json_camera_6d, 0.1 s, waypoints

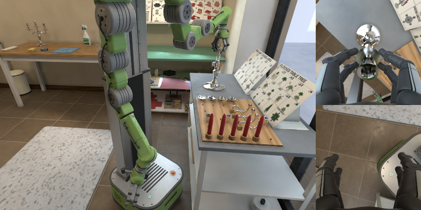R -143 450 988, -37 86 34, -14 -42 90, 126, tips 18 -74 147, 18 74 147, -18 74 147, -18 -74 147. L 470 -420 1447, 2 87 50, 69 35 -64, 44, tips 18 30 147, 18 -30 147, -18 -30 147, -18 29 147. Base. Camera 1379, -1 -87 -49
{"right": {"position": [-0.143, 0.450, 0.988], "rotation": [-0.918, -0.285, -0.275, -0.140, -0.416, 0.899], "gripper": 0.126, "thumb": [0.018, -0.074, 0.147], "index": [0.018, 0.074, 0.147], "middle": [-0.018, 0.074, 0.147], "ring": [-0.018, -0.074, 0.147]}, "left": {"position": [0.470, -0.420, 1.447], "rotation": [0.728, -0.351, 0.589, 0.686, 0.353, -0.637], "gripper": 0.044, "thumb": [0.018, 0.030, 0.147], "index": [0.018, -0.030, 0.147], "middle": [-0.018, -0.030, 0.147], "ring": [-0.018, 0.029, 0.147]}, "base": [0.000, 0.000, 0.000]}

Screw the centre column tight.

{"right": {"position": [-0.143, 0.449, 0.988], "rotation": [-0.919, -0.291, -0.265, -0.127, -0.417, 0.900], "gripper": 0.126, "thumb": [0.018, -0.074, 0.147], "index": [0.018, 0.074, 0.147], "middle": [-0.018, 0.074, 0.147], "ring": [-0.018, -0.074, 0.147]}, "left": {"position": [0.471, -0.419, 1.447], "rotation": [0.720, -0.354, 0.597, 0.693, 0.350, -0.630], "gripper": 0.028, "thumb": [0.018, 0.025, 0.147], "index": [0.018, -0.029, 0.147], "middle": [-0.018, -0.026, 0.147], "ring": [-0.018, 0.025, 0.147]}, "base": [0.000, 0.000, 0.000]}
